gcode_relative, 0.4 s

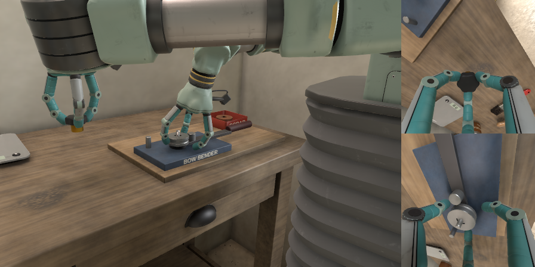R 517 69 59, 27 7 -96, -66 74 -14, 71, tips 0 -46 146, 31 19 145, -41 24 147. L 585 316 147, 0 0 -100, -93 36 0, 32, tips 0 23 145, 20 -12 145, -21 -12 146. Base. Camera -9 635 331, 61 -73 -32, -76 -65 3

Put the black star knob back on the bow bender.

T1 G91 G1 X-0.1 Y0.3 Z7.1 A-0.2 B1.1 C0.0 S73.3
T1 M100 (thumb) 0.0 1.5 0.0
T1 M100 (index) 1.4 0.5 0.5
T1 M100 (middle) 2.6 -1.7 0.1
T2 G91 G1 X0.0 Y0.0 Z0.0 A0.0 B0.0 C0.0 S16.9
T2 M100 (index) 0.0 -0.1 1.0
